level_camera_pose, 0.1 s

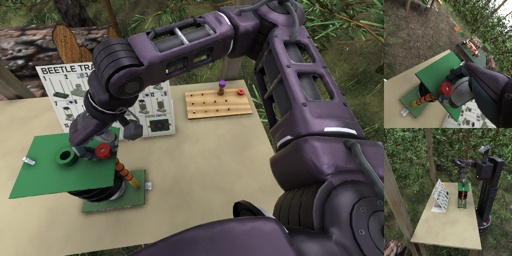R -188 339 162, 0 100 0, -95 0 -31, 23, tips 11 20 104, 20 56 105, 5 55 105, -8 36 46, -18 35 42. Base. Camera 631, 0 84 55, 100 0 0
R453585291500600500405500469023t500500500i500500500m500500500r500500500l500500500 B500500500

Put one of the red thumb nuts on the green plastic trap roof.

R453585290499600500402499478008t505528490i498485495m500488495l501499501
